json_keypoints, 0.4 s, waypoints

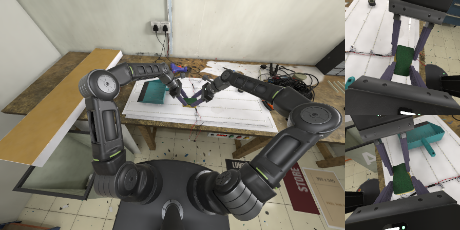R 557 -79 932, 5 57 -82, 100 -8 0, 59. L 560 -29 929, -5 -57 -82, -100 9 0, 45. Camera 44 7 1522, 55 6 -83, 10 -99 0
{"right": {"points": [552.1, -147.8, 1029.8, 518.2, -75.8, 931.7, 596.8, -82.4, 931.4]}, "left": {"points": [565.8, 39.1, 1027.5, 527.6, -26.6, 929.2, 591.9, -32.2, 929.1]}}

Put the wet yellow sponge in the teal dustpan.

{"right": {"points": [551.7, -147.3, 1029.9, 506.5, -74.3, 931.8, 608.2, -82.9, 931.7]}, "left": {"points": [565.5, 39.5, 1027.5, 527.9, -26.3, 929.1, 591.1, -31.8, 929.2]}}
